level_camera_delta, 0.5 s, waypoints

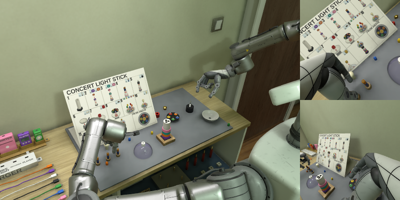R 286 770 1124, -43 71 -56, -80 0 60, 33, tips 13 17 134, 17 85 135, 7 47 80, -11 43 71. L -140 896 870, -2 100 5, 39 5 -92, 13, tips 15 -30 135, 17 -71 136, 7 -47 80, -11 -44 71. Base. Camera 986, 2 59 81, 100 -3 0

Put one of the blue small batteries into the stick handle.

R501500500500500500501t500500500i500500500m500500500r500500499 L517526524500500500499t500500500i500499500m500500499r500500500 B500500500
